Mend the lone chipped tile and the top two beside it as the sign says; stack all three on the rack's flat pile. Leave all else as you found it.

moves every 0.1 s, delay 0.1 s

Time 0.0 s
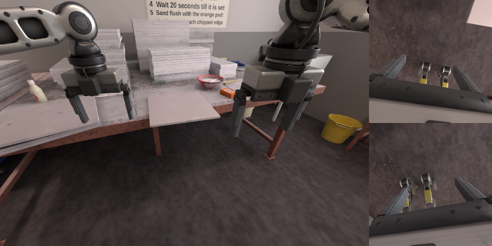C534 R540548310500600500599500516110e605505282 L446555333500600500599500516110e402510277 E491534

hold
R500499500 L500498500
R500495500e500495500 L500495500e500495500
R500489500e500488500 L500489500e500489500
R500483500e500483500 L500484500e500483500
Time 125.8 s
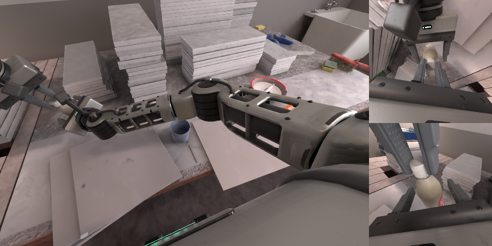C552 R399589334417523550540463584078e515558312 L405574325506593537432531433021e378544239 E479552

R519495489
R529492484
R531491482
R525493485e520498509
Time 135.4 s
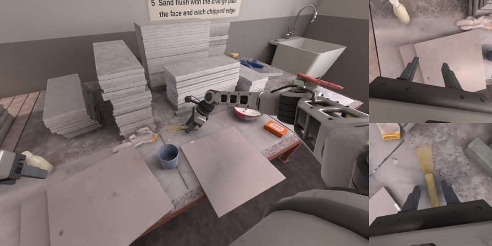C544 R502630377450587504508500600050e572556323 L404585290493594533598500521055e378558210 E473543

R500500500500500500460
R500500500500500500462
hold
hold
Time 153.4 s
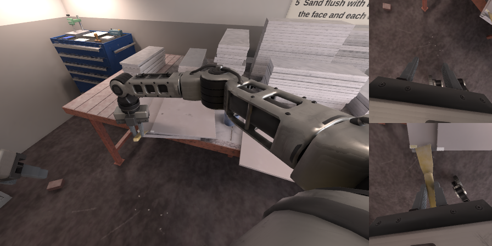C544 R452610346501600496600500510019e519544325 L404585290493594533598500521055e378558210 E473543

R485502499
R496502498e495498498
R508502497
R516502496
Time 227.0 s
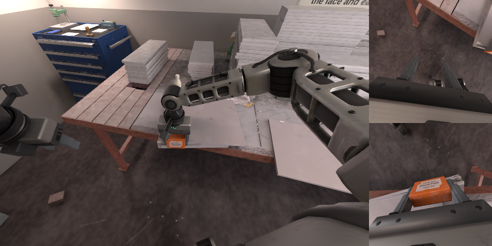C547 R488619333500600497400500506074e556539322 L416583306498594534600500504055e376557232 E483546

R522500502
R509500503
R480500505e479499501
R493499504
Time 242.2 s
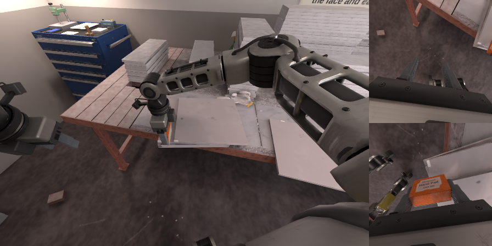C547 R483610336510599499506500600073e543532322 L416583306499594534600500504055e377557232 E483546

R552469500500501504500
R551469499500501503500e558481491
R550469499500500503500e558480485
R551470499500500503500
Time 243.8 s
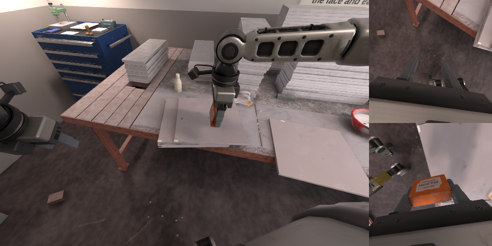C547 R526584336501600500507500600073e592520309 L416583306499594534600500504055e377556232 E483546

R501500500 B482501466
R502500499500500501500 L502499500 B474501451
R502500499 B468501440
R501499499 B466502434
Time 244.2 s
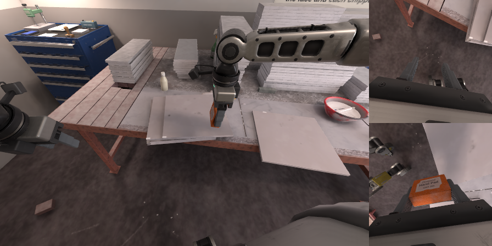C547 R526585336500600500507500600073e590520313 L416583306499594534600500504055e376557231 E483546

B466502433
B468502439
R500500500 B473502449
B481501463
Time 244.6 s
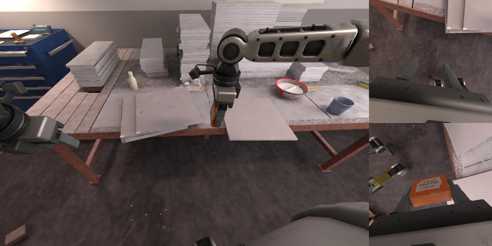C547 R526584336500600500507500600073e592521309 L416582306499594534600500504055e377557233 E483546

B491500481
R498501502 L499501501 B501500493
L498501500 B512500493
B523500485
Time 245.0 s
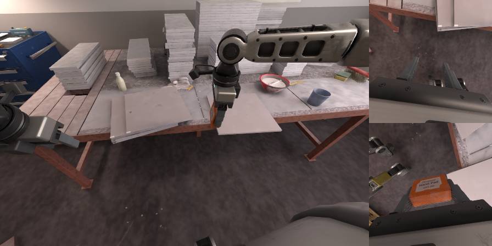C547 R526584336500600500507500600073e592521309 L416582306499594534600500504055e377557232 E483546

B533499476
L501501502 B542499468
B550498462
R500500500 B557498457
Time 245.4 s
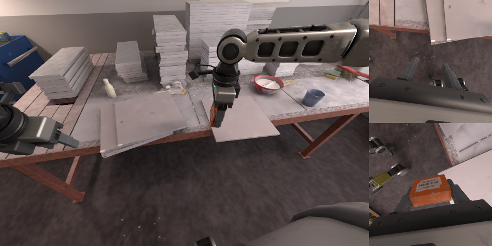C547 R526584336500600500507500600073e592521308 L416582306499594534600500504055e377557228 E483546

B563497454
B566497451
B567497450
R501500500 B567497450
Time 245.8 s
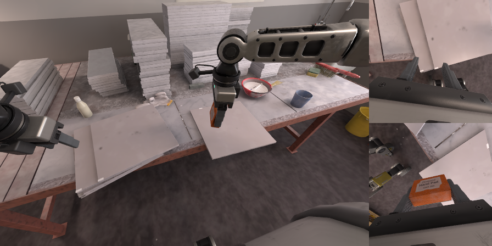C547 R526584336500600500507500600073e592520307 L416583306499594534600500504055e378557227 E483546

B565497452
B561497455
B555498459
B548498464
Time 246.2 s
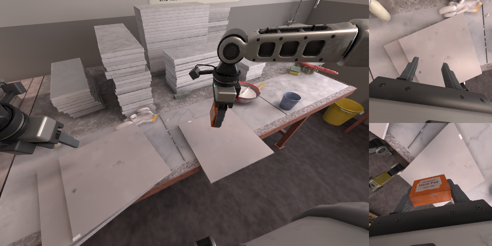C547 R526584336500600500507500600073e592520307 L416583306499594534600500504055e378557228 E483546

B539499470
B529499478
R500499499 B519500486
R499499499 L500499498
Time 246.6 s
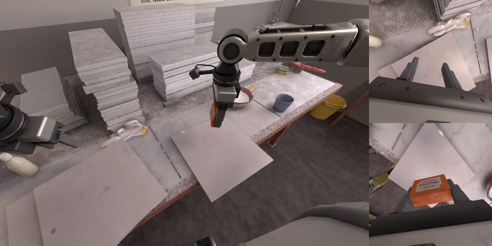C547 R526585336500600500507500600073e592520308 L416583306499594534600500504055e377557231 E483546

hold
hold
hold
hold
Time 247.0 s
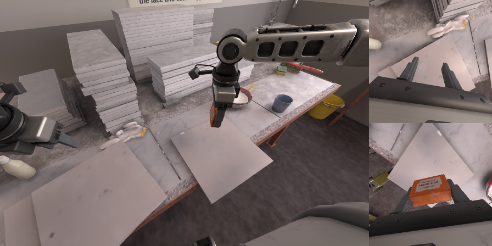C547 R526584336500600500507500600073e592521310 L416582306499594534600500504055e377557233 E483546

hold
hold
E499500
E485496
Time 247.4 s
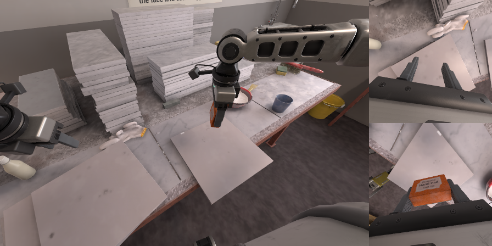C547 R526584336500600500507500600073e592521309 L416583306499594534600500504055e377557232 E483546

E461490
E440485
E437484
E455489
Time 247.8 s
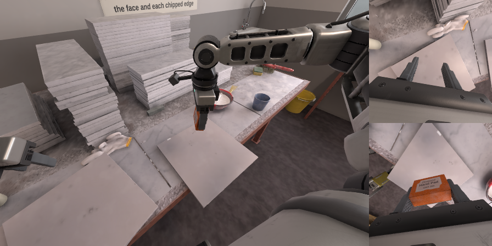C545 R508585338500600500491500600073e578521323 L405583291493594534598500520055e378557212 E474544

hold
hold
hold
hold
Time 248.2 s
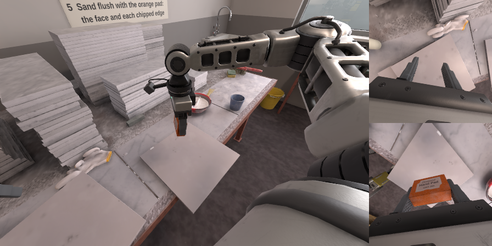C543 R495586338500600500479500598073e566522331 L398584279489594533595500531055e381558198 E467542

hold
hold
R484514505500512499500
R468529510499524497500
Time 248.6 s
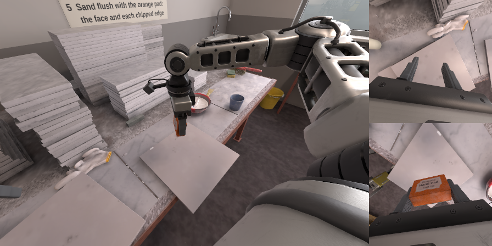C543 R494586339500600500481500598073e566522331 L398584279489594533595500531055e381558198 E467542

R460536512499529496500
R461535512499529497500
R462534512500529497500
R462534512500529497500e450518499
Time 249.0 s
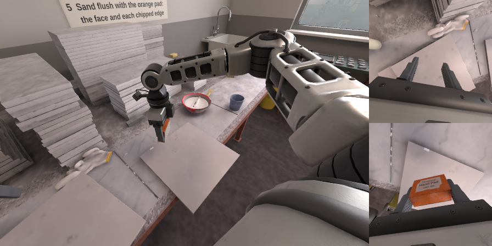C543 R478601344505600497523502597073e547527335 L398584279489594533595500532055e381558198 E467542

R461534512500529497500e449519495
R462534511499528498500e451523490
R469534509500523498500 Le500499499
R478533506500517499500
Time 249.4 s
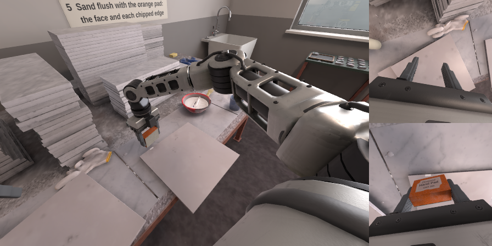C543 R462617348508599493560501580073e525537333 L398585279489594533595500532055e381559198 E467542

R490528502500509499500
R498519498
R502511493
R503504491
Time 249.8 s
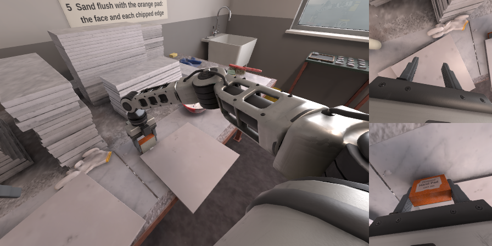C543 R458626348509599492569500572073e516545329 L398584279489594533595500532055e381558198 E467542

R512500502e511495505
R518500511e513496505
R504500498e502498500
R487501480e487501496
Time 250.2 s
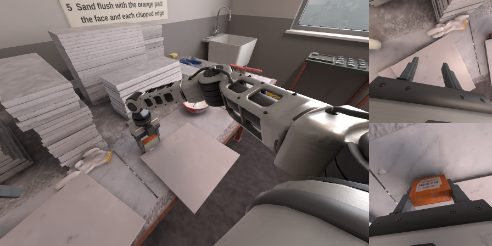C543 R461626350507600493569500572074e520544331 L398584279489594533595500531055e381558198 E467542

R497501491e495501499
R517501513e510501504
R508500504e504499501
R489500483
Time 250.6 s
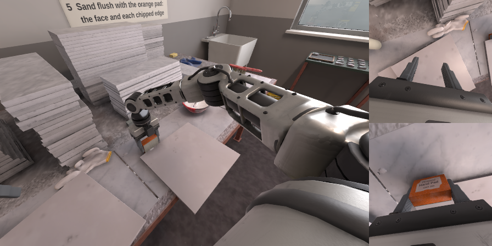C543 R461626350507600493569500573074e520544331 L398584279489594533595500531055e381558198 E467542

R497500491
R517501512
R509501503
R489501483
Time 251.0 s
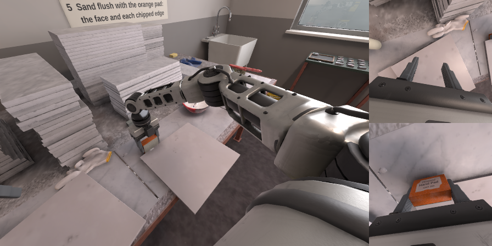C543 R461627350507600493569500573074e520544331 L398584279489594533595500531055e381558198 E467542

R497501491499500499500
R517500513
R509500504e503497502
R489501483
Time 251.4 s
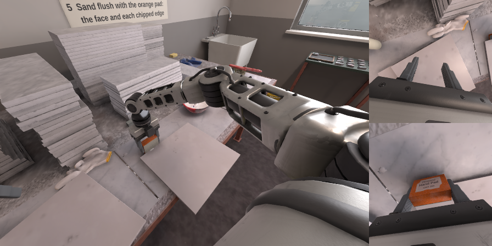C543 R461627349507600493569500573074e520545331 L398584279489594533595500531055e381558198 E467542

R497500492
R517500514499500499500
R509501505
R489501483
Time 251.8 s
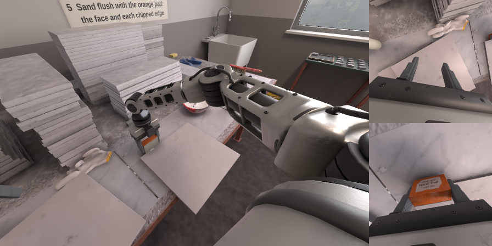C543 R462627349507600493568500573074e520544331 L398584279489594533595500531055e381558198 E467542

R497500491
R517500513e509498504
R509501504e501497502
R488501483
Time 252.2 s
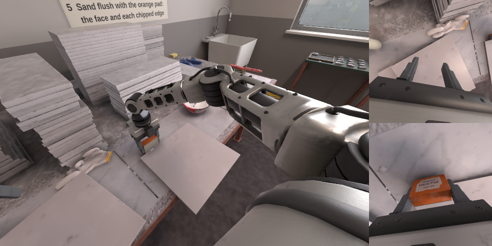C543 R462627349507600493568500573074e520544331 L398584279489594533595500531055e381558198 E467542

R486500487
R499497508499502499500
R503485516
R500475510
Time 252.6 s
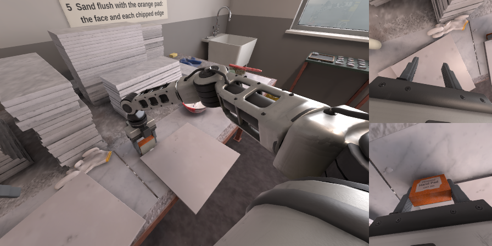C543 R458625348508599492569500572073e517544330 L398583279489594533595500532055e381558198 E467542

R498479504
hold
hold
hold
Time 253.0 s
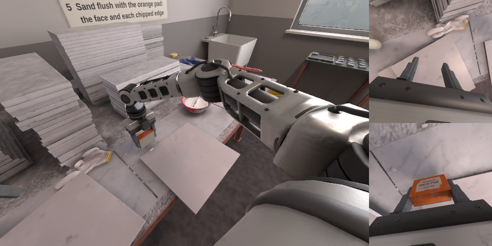C543 R458619350508599492569500572073e518541331 L398584279489594533595500532055e381558198 E467542

R503477502501502500500
R510456507503504501500e519470509
R525460517507510503500
R539479525510516505500
